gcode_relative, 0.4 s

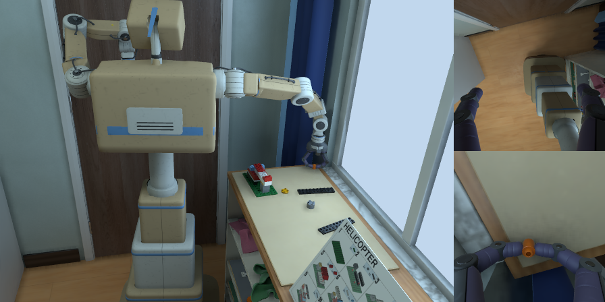R 226 -689 883, 0 0 -100, 21 98 0, 11, tips 0 -15 129, 0 13 130. L 374 166 1181, 0 0 -100, 0 -100 0, 126, tips 0 75 146, 0 -74 147. Base. Camera -1454 -181 1857, 88 -5 -46, -4 -100 3

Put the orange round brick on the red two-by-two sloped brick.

T1 G91 G1 X9.5 Y61.2 Z36.8 A-0.1 B0.0 C21.4 S0.0
T1 M100 (thumb) 0.0 0.9 -0.7
